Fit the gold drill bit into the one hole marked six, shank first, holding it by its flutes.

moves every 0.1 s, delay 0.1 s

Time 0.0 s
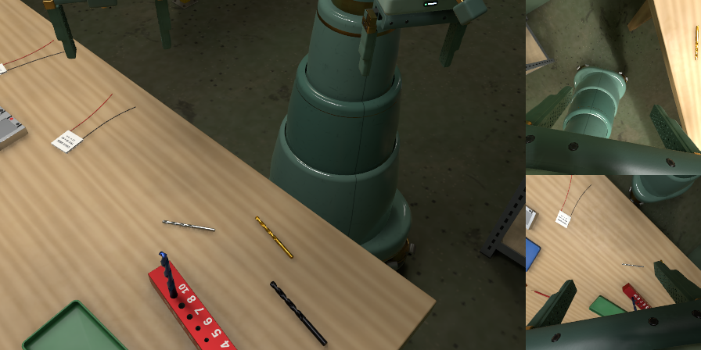C550 R457607391500600499598500518110e423528451 L554622401500600500401500483110e601571456

hold
R504500499501504500500 L500494500e502499498
R511501498502509500494 L500486500e505498495
R517502496504514500500 L500476500e503497494
R521502496505517500497 L501468500e497498497
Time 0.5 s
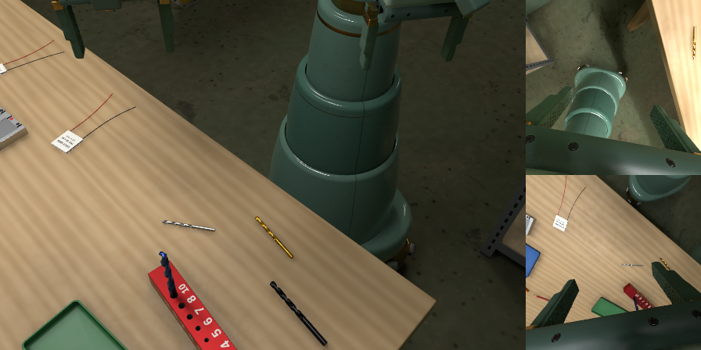C550 R460607390500600501600500509104e424530450 L554618401500600499401500483110e602571455

R521502495505519500500 L500467500e495497497
R520502495505519500497 L500471500e499496493
R520502495505519500500 L500477499e502495491
R520502495505519499496 L501483500e503495492
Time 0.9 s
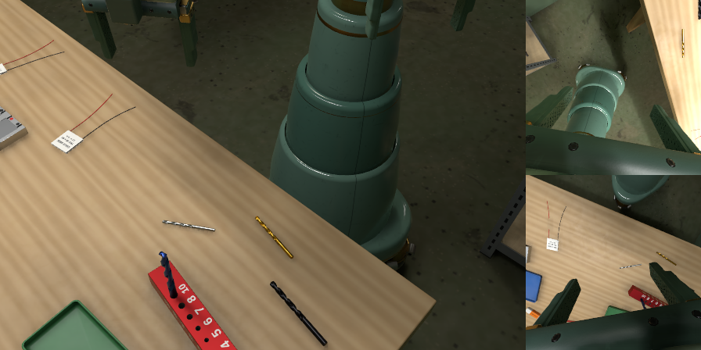C550 R468608388502600509598500482098e430537444 L554606401500600499401499483110e602570454

R520502495504518499500 L500489500e502496495
R519502495504519498497 L500495500500500500500
R518502495504519498500
R517502495504519498496
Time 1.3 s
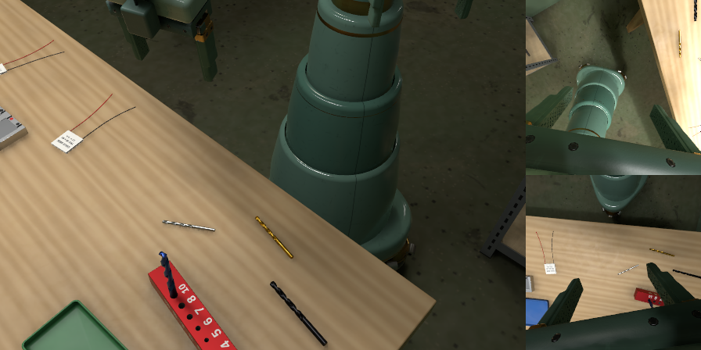C550 R476609386507599514589500455091e435541439 L554602401500600499401499483110e603568451

R516502495504519497500
R516502495504519497497
R515502495504518497500
R515503495503518496497 L500500501
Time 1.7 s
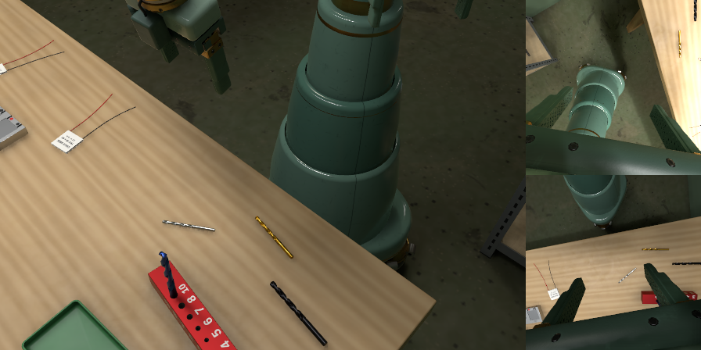C550 R483610383515597517574500432084e438544436 L554602401500600499401500483110e603568451

R514502495503519496500
R514502495503519496496
R513502495502519496500
R512502495502519496497
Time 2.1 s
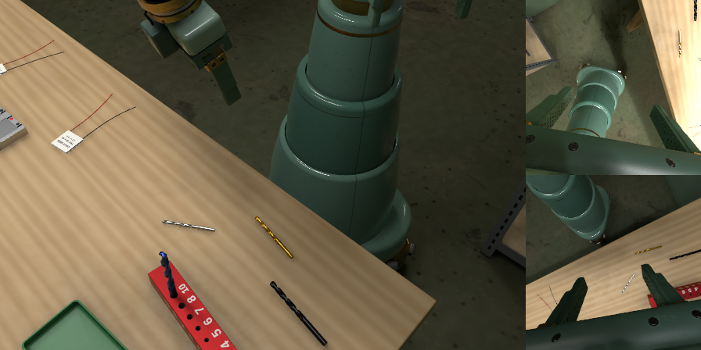C550 R488611381524596517555500417077e441546435 L554602401500600499401500483110e603568451

R512502496502519496500
R511502496502519495497
R511503496501518495500
R510502495501519495496e500507508
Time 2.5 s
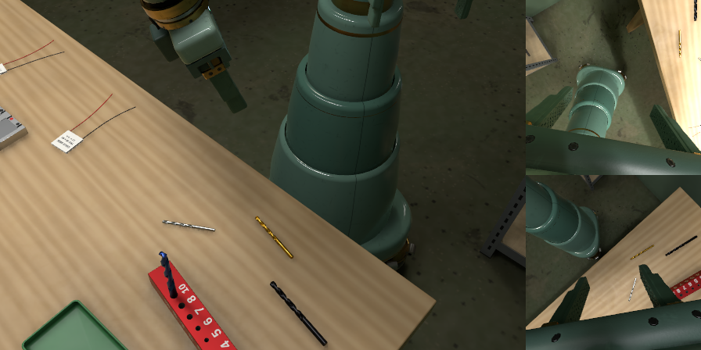C550 R493612379536593510527500404071e441547436 L554602401500600499401499483110e603568451

R510502495500519495500
R509502495500519495497
R507503496500519495500
R507503496500519495496
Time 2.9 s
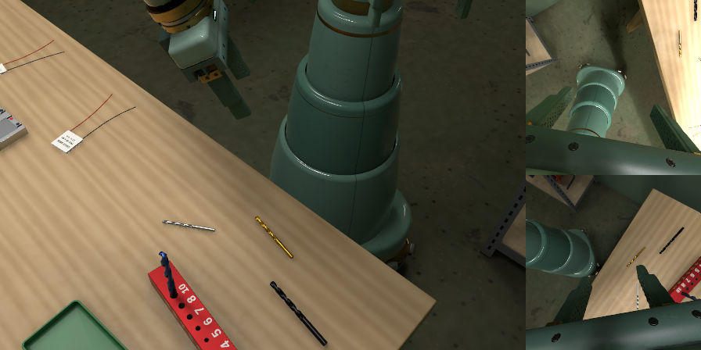C550 R497614377544590500500500400064e441550439 L554602401500600499401499483110e603568451

R507502496499519496500
R506502496499519496500
R505502497498519495500
R505503497498519495500
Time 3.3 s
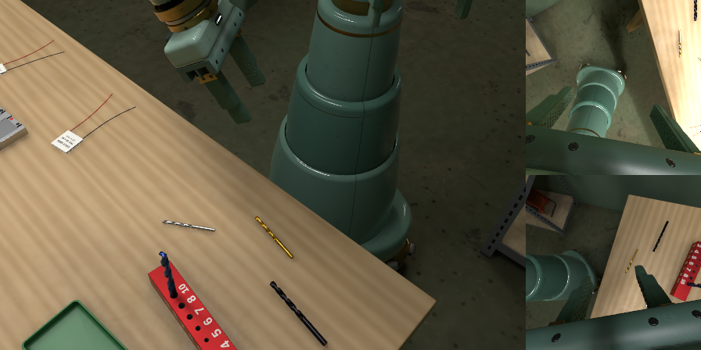C550 R500615375548587487472500404060e440551443 L554602401500600499401499483110e603568451

R505502496498519495500
R505502496497519496500
R504503497497519496500e504512518
R506502497497518496500e523534532
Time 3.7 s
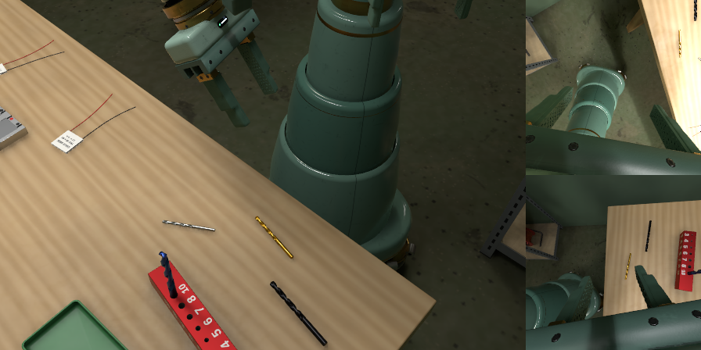C550 R502616373548583470447500415060e439553449 L554602401500600499401499483110e603568451

R505502498497519496500e549555546
R502504499497520497500e565556549
R499505500497518498500e562540539
R500504500497514499500e550525527
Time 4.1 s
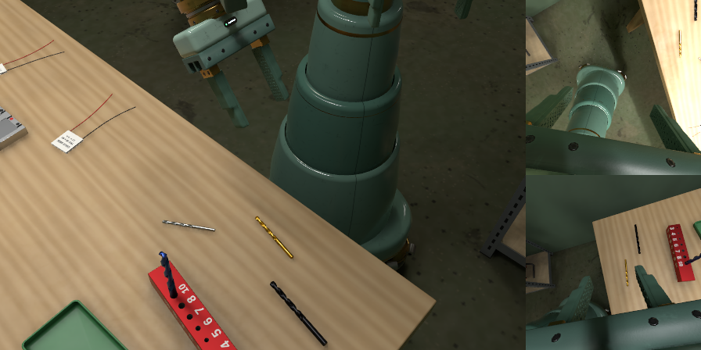C550 R503616372544579456428501430060e455571464 L554602401500600499401500483110e602568451

R500502499498509499500e532513515
hold
hold
hold
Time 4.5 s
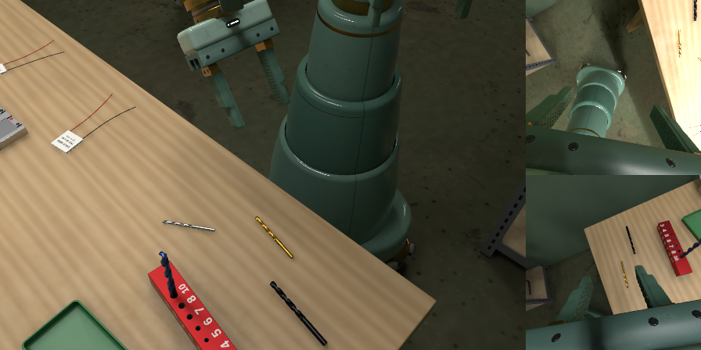C550 R503617371538576448419501441060e470577472 L554602401500600499401499483110e602568451

R501500501
hold
hold
L500499501
R501499501
